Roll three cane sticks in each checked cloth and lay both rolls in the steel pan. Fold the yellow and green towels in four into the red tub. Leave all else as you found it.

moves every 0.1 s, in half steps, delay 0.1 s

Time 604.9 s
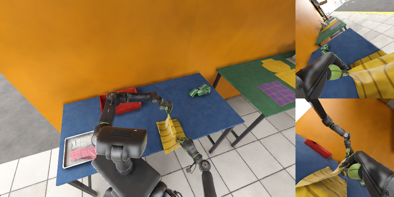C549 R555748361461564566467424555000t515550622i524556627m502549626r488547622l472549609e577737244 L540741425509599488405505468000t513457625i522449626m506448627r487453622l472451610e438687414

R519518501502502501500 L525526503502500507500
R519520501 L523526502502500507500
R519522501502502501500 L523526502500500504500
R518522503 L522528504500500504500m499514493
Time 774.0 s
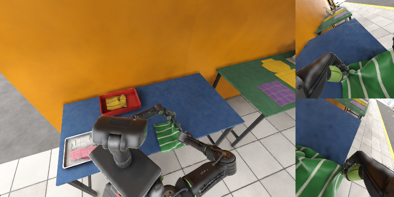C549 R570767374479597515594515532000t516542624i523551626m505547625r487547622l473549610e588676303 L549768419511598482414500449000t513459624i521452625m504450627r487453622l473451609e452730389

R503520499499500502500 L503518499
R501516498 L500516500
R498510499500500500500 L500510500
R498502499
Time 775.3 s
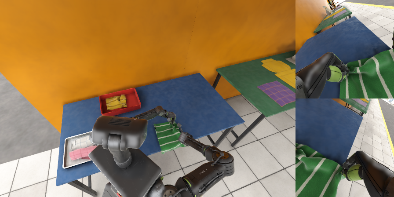C549 R571773374477596514593517531000t516542624i523551626m505547625r487547622l473549610e588680303 L550773420511598482414500449000t513459624i521452625m504450627r487453622l473451609e453731388

R500498500 L501496498
Rt502521490i497486494m499497497r500504501l498504500 L504496500t505478490i498510495m501506496r499496501l499496501
R502498501t500500498i498504500m498512501r499515502l497512501 L504498501t503499498i500493501m500490500r499483502l497487502
Rt499479501i499520500m499522501r499525502l499525501 L504498501t503520500i500479501m500478499r500473501l499474501
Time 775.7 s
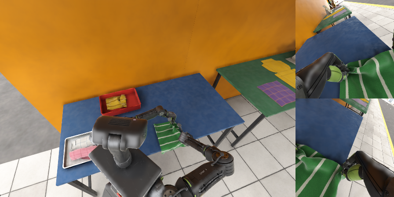C549 R571773375477596514593517531000t516543624i524551626m505548625r487549622l472551610e588680303 L550773420510598482414499449000t512458624i521451625m504449626r487451622l472449610e454731388

R504496501t500474501i498522500m500524501r500525500l501526500 L504498501t503527501i500476501m500475499r500475499l501474499
R504496500t501473501i498523499m501517499r501516499 L506496502t503527501i500479500r501484499
R504496500t500487500i498512499m500511499r501508498 L504496501t500513500i500487499r501493499
R504498500t500496500l501503499 L504498501t500503500i500495499m500498500
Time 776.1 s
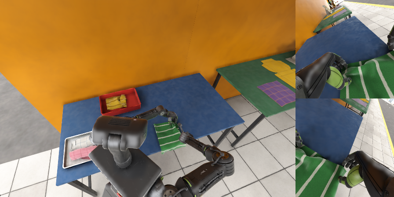C549 R572773375477596514593517531041t515517624i522575626m504573625r487575623l472578610e588680303 L552773421510598482414500449043t515483624i521427626m504424625r487424622l472422609e455730388

R504498501t500501500 L504498501
R504498501r500501500 L504496501
R504496500 L504496501
R504496500e499494504 L504498501
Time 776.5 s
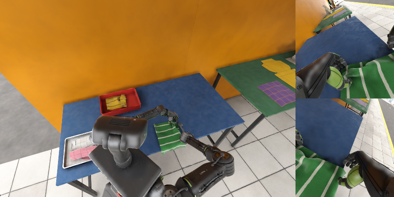C549 R573773376477596514593517531045t515517624i521577625m504577625r487577622l473580609e588680303 L553773421510598482414499449045t515483625i521423625m504423625r488423622l473421609e457729388

R506496500 L506498502
R506496500 L506496502
R506496500 L504496501
R506496500 L504496501
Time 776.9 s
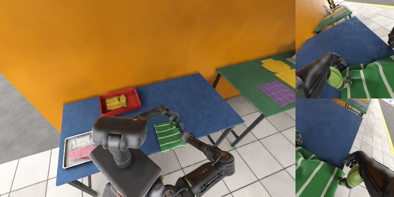C549 R575772376477596514593517531045t515517624i521577625m504577625r487577622l473580609e588679303 L554773422510598481414499449045t515483625i521423625m504423625r488423622l473421609e458728388

R507490498 L504490501
R510482495 L505480504
R509474493 L505470504
R510470491 L504464501
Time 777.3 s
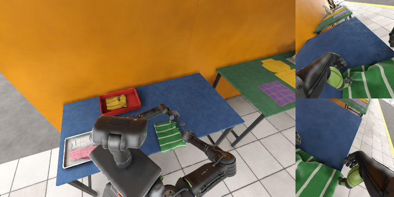C549 R577769375477596514593517531045t515517624i521577625m504577625r487577622l473580609e589677301 L556770423510598481414500449045t515483625i521423625m504423625r488423622l473421609e460727389

R506466490 L499460497
R503462486e507474488 L496458499
R501456486e508468486 L496454499e502492505
R501452486e507468483 L494448498e501490513
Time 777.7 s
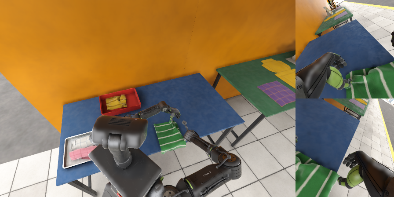C549 R578762373477596515593517531045t515517624i521577625m504577625r487577622l473580609e591673299 L556762423510598482414500449045t515483625i521423625m504423625r488423622l473421609e460725390

R499446485e509470478 L491446495
R499444487e505466481 L491444495
R500464489e502476490 L495464496
Re501496496 L497488497
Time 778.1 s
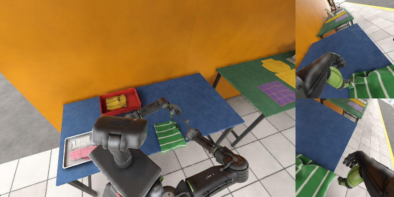C549 R579752370477596515593517531045t515517624i521577625m504577625r487577622l473580609e592665294 L554751422510598482414500449045t515483625i521423625m504423625r488423622l473421609e459723394

hold
hold
hold
hold
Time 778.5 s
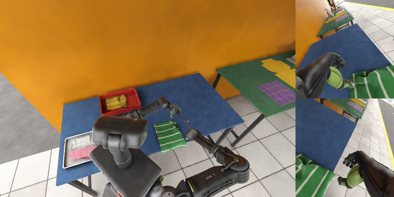C549 R579751371477596514593517531045t515517624i521577625m504577625r487577622l473580609e593665293 L555751422510598481414499449045t515483625i521423625m504423625r488423622l473421609e459723394

R507488503499498497500t500505500i500496500m500496500r500495500l500495500 L487486501501500496500
R521480506500494496500 L476472506503498493500
R532470510498490493500i500496500m500496500l500495500 L465458508504498491500
R542462514499488491500i500499500m501500500r500498500 L455448510504496489500
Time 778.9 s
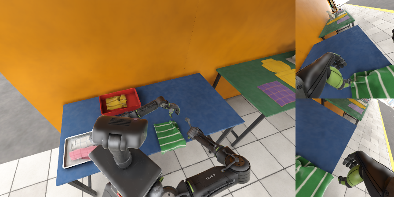C549 R582749371479597513593516534038t515521624i521574625m504574625r487573622l473575609e593664293 L552747423514598483414503448045t515483625i521423625m504423625r488423622l473421609e457723394

R545458516499488491500t500511498i500495499m500498499 L453444512503496486500
R546458514497488490500t500503500i500498500m500499500 L453442512503498486500
R546460514498486489500t501511498i500494499m500496500e496478499 L453442512503498486500
R547458516500486489500t500499501i500500501m500500501 L453442512503496486500
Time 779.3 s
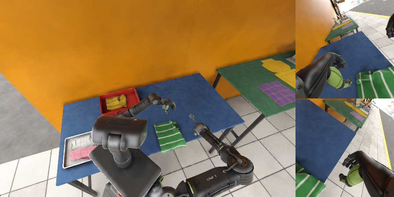C549 R593741375484598510590510543029t515527623i520570625m504572625r488572622l473574609e593660291 L542735426524596487416514447045t515483625i521423625m504423625r488423622l473421609e446724396

R548458514500488489500t499495501i501501501m500500501 L453444510503496486500
R548460514498488489500 L453444510505498487500
R546460514497488490500 L453444512505498487500
R546458514499488491500t500498500 L453444512503496486500
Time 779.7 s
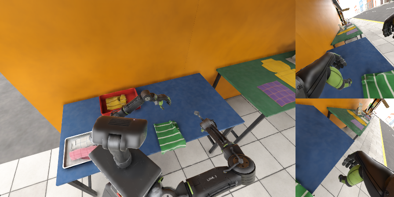C549 R604732378491599507586504551033t515524624i521571626m504572626r488572622l473574609e592656290 L532723429534594491420524445045t515483625i521423625m504423625r488423622l473421609e437724398

R548460514500488489500 L453442512503496486500
R548460514500486489500e495488509 L453444510502498488500
R546460514498486489500 L455444510504498489500
R546460514498488489500 L455446510505496487500
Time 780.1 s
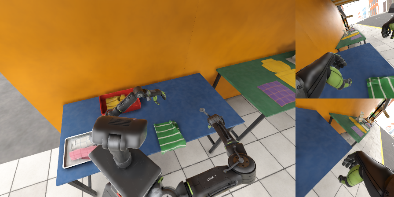C549 R615724382498600506580498560034t515522624i521571626m504572626r488572622l473574609e592653290 L523710432544590494424533444045t515483625i521423625m504423625r488423622l473421609e428722399

R541466512499490491500 L460450510502496488500
R533470509500490494500 L465458508502498490500
R526478506500492496500 L474468505503498493500
R518484503500496496500 L482478502502498494500
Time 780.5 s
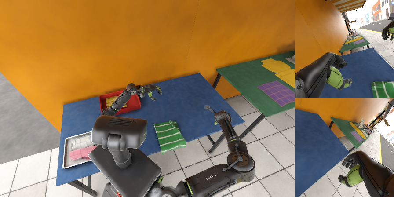C549 R623717385503600505575494566034t515522624i521571626m504572626r488572622l473574609e591653292 L515700435551586498429541443045t515483625i521423625m504423625r488423622l473421609e421720399

R508490501 L492488499
R503494499 L496494499
hold
hold
hold
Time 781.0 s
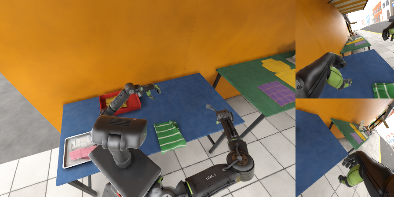C549 R625716385505600505574493567034t515522624i521571626m504572626r488572622l473574609e591653292 L513698435553585499430543443045t515483625i521423625m504423625r488423622l473421609e419719399

hold
hold
R498498495
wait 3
B500500502
B501500508
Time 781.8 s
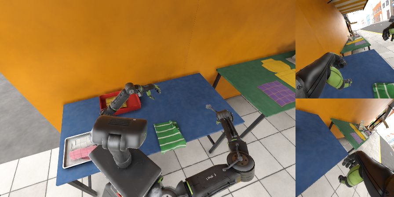C549 R625716385505600505574493567034t515522624i521571626m504572626r488572622l473574609e591653292 L513698435553585499430543443045t515483625i521423625m504423625r488423622l473421609e419719399

B502501517
B503501526
B504502534
B504502542
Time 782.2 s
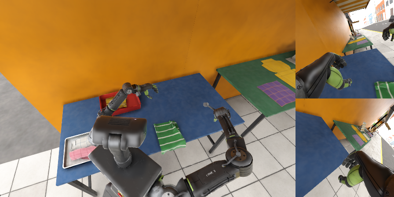C549 R621716393505600505571493570034t515522624i521571626m504572626r488572622l473574609e591653298 L507698437552585501432543440045t515483625i521423625m504423625r488423622l473421609e415719397

R498498499 B505503550
B506503557
B507503562
B507503568
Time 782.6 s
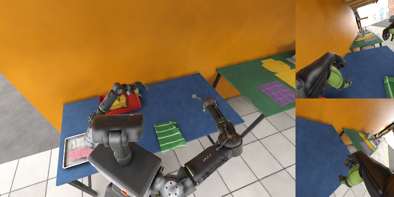C549 R606716416504600505560493580034t515522624i521571626m504572626r488572622l473574609e590653319 L486698444552585509442543431045t515483625i521423625m504423625r488423622l473421609e401719391

B507504573
B508504576
B508504578
B508505581
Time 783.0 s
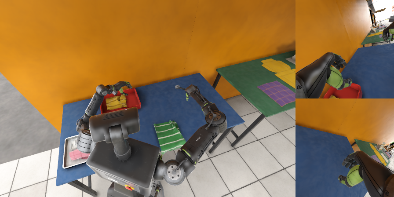C549 R572716450502600506538493592034t515522624i521571626m504572626r488572622l473574609e579653355 L450698447548585521461543418045t515483625i521423625m504423625r488423622l473421609e378719372

B508505581
B509504581
B508504580
B508504578
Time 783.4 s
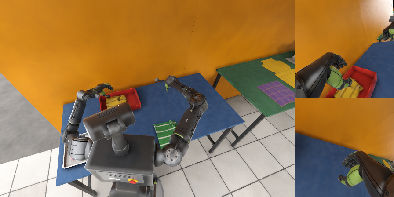C549 R531716474501600506515493599034t515522624i521571626m504572626r488572622l473574609e561653384 L413698441541585532482543411045t515483625i521423625m504423625r488423622l473421609e362719351

B508504575
B507504571
B507504566
B506503560
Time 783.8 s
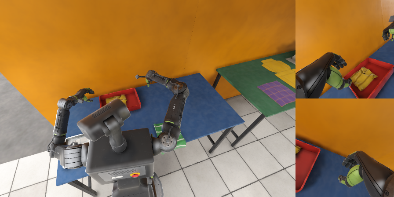C549 R495716486500600507495493600034t515522624i521571626m504572626r488572622l473574609e546653401 L386698430534585540500543410045t515483625i521423625m504423625r488423622l473421609e355719335

B506503553
B505502547
B504502539
B503502531
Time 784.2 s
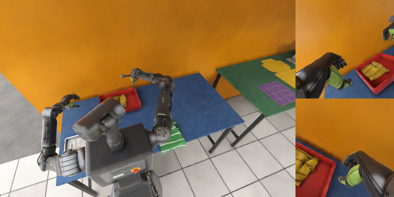C549 R460716490499600506477493597034t515522624i521571626m504572626r488572622l473574609e524653416 L363699415526585546516543411045t515483625i521423625m504423625r488423622l473421609e350719314

B502501522
B501500513
hold
hold
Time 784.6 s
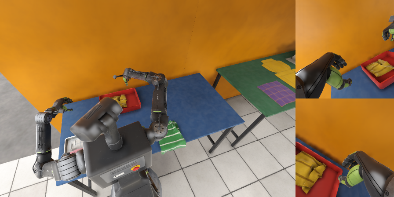C549 R449716490498600506471493596034t515522624i521571626m504572626r488572622l473574609e519653419 L356699410524585547521543412045t515483625i521423625m504423625r488423622l473421609e349719310

hold
hold
hold
hold
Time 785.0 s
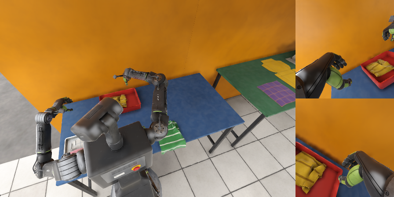C549 R450716490498600506471493596034t515522624i521571626m504572626r488572622l473574609e519653419 L357698410524585547521543412045t515483625i521423625m504423625r488423622l473421609e349719310

R501502498 L501502498
R503512497e496518500 L503512499e501514503
R503528497e497534501 L503526499e500530504
R503540497e496544500 L503540497e501542503
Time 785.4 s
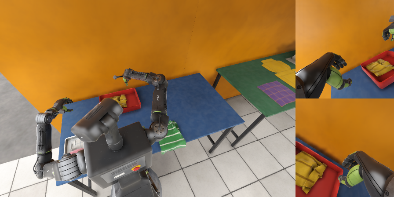C549 R450718490498600506471493596034t515522624i521571626m504572626r488572622l473574609e519654419 L357701410524585547521543412045t515483625i521423625m504423625r488423622l473421609e349720310

R503548499e495548502 L501548496e503548497
R501544498e495548502 L501546498e503544499
R501538498e496544500 L503540499e501540503
R503538499e496542500 L503540499e499540502
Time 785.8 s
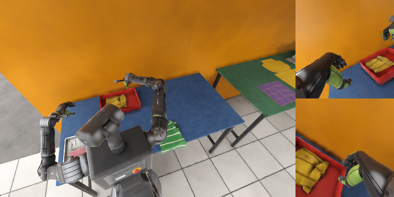C549 R450729490498600506471493596034t515522624i521571626m504572626r488572622l473574609e519666420 L357712410524585547521543412045t515483625i521423625m504423625r488423622l473421609e350732309

R503540499e496544500 L503538499e499542502
R501538498e497544501 L501538498e500542504
R501540498e497544501 L501540498e501542503
R501540498e497544501 L503540499e499540502
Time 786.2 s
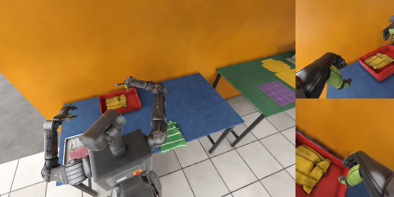C549 R450738490498600506471493596034t515522624i521571626m504572626r488572622l473574609e519673419 L357720410524585547521543412045t515483625i521423625m504423625r488423622l473421609e350739309

R501536498e497542501 L503536499e499538504
R503526499e498536499 L501526498e497536507
R503514499e498524499 L501512498e497524507
hold
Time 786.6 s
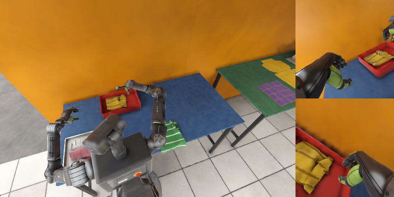C549 R450745490498600506471493596034t515522624i521571626m504572626r488572622l473574609e519682419 L357728410524585547521543412045t515483625i521423625m504423625r488423622l473421609e349749310

R501496498
hold
hold
R501502498
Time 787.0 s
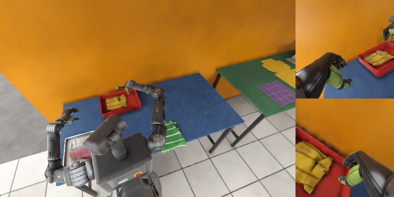C549 R450745490498600506471493596034t515522624i521571626m504572626r488572622l473574609e519682419 L357728410524585547521543412045t515483625i521423625m504423625r488423622l473421609e349749310

R499508497499500504500
R497516497496500505500
R497526497495498509500
R494536498494498510500
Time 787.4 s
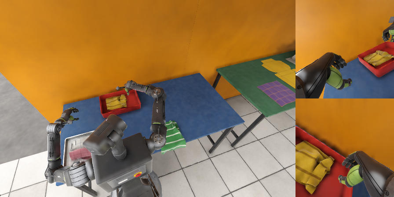C549 R449749490494600504471495595034t515522624i521571626m504572626r488572622l473574609e519685420 L357728410524585547521543412045t515483625i521423625m504423625r488423622l473421609e349749310

R494540498491500512500
R494540498490498513500
R497540497492498514500
R499540497493498512500
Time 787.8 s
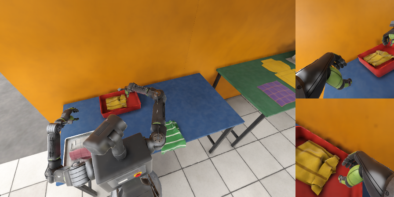C549 R447758489485599497470498595034t515522624i521571626m504572626r488572622l473574609e520692421 L357728410524585547521543412045t515483625i521423625m504423625r488423622l473421609e349749310

R497540497495498509500
R496540499496500505500e489522502
R497534497497500503500
R499528497
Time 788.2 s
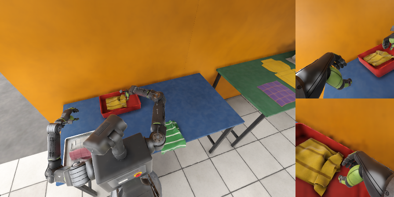C549 R446767489481598493469500595034t515522624i521571626m504572626r488572622l473574609e519697422 L357728410524585547521543412045t515483625i521423625m504423625r488423622l473421609e349749310

R501520498
R501514498
R503506499
hold
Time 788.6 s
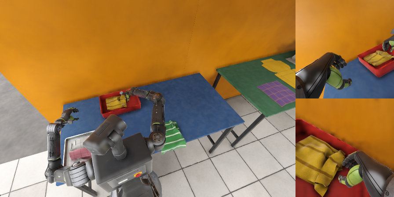C549 R446770489480598493469501595034t515522624i521571626m504572626r488572622l473574609e518699422 L357728410524585547521543412045t515483625i521423625m504423625r488423622l473421609e349749310

hold
R501498498
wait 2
R501500496
R501502496
R503504499
